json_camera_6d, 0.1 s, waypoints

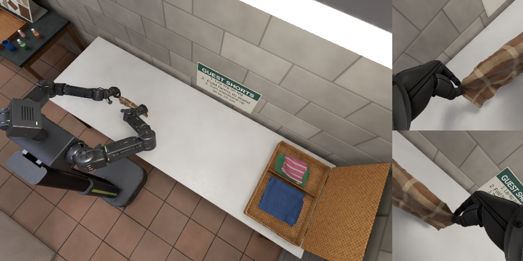R -384 -139 1554, 0 24 97, 55 -81 20, 0, tips 12 35 105, 14 45 106, 5 38 53, -8 36 47, -18 35 43. L -571 -258 1591, 6 27 96, -55 81 -20, 0, tips 13 -30 105, 14 -43 105, 6 -38 53, -8 -36 47, -18 -35 42. Base. Camera 1583, 3 -34 -94
{"right": {"position": [-0.384, -0.139, 1.554], "rotation": [-0.832, -0.539, 0.133, 0.555, -0.808, 0.198], "gripper": 0.000, "thumb": [0.012, 0.035, 0.105], "index": [0.014, 0.045, 0.106], "middle": [0.005, 0.038, 0.053], "ring": [-0.008, 0.036, 0.047], "little": [-0.018, 0.035, 0.043]}, "left": {"position": [-0.571, -0.258, 1.591], "rotation": [0.832, 0.517, -0.201, -0.551, 0.811, -0.196], "gripper": 0.000, "thumb": [0.013, -0.030, 0.105], "index": [0.014, -0.043, 0.105], "middle": [0.006, -0.038, 0.053], "ring": [-0.008, -0.036, 0.047], "little": [-0.018, -0.035, 0.042]}, "base": [0.000, 0.000, 0.000]}

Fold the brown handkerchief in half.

{"right": {"position": [-0.367, -0.167, 1.548], "rotation": [-0.848, -0.514, 0.128, 0.529, -0.831, 0.170], "gripper": 0.000, "thumb": [0.015, 0.052, 0.098], "index": [0.017, 0.027, 0.098], "middle": [0.005, 0.037, 0.053], "ring": [-0.009, 0.035, 0.048], "little": [-0.018, 0.035, 0.043]}, "left": {"position": [-0.559, -0.282, 1.583], "rotation": [0.846, 0.495, -0.198, -0.526, 0.834, -0.164], "gripper": 0.000, "thumb": [0.015, -0.047, 0.099], "index": [0.017, -0.029, 0.099], "middle": [0.006, -0.037, 0.054], "ring": [-0.008, -0.035, 0.047], "little": [-0.018, -0.035, 0.042]}, "base": [0.000, 0.000, 0.000]}
